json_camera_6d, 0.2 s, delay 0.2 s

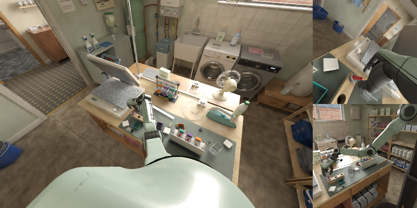R -217 46 1027, -8 55 83, -89 -42 19, 19, tips 20 29 149, 20 83 150, 8 52 89, -13 48 79. Base. Camera 944, 0 -63 -78
{"arm": {"position": [-0.217, 0.046, 1.027], "rotation": [-0.452, 0.725, -0.519, -0.889, -0.415, 0.194], "gripper": 0.019, "thumb": [0.020, 0.029, 0.149], "index": [0.020, 0.083, 0.150], "middle": [0.008, 0.052, 0.089], "ring": [-0.013, 0.048, 0.079]}, "base": [0.000, 0.000, 0.000]}

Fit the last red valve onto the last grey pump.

{"arm": {"position": [-0.218, 0.047, 1.029], "rotation": [-0.454, 0.725, -0.518, -0.888, -0.419, 0.191], "gripper": 0.016, "thumb": [0.020, 0.032, 0.149], "index": [0.020, 0.081, 0.150], "middle": [0.008, 0.052, 0.090], "ring": [-0.013, 0.048, 0.080]}, "base": [0.000, 0.000, 0.000]}
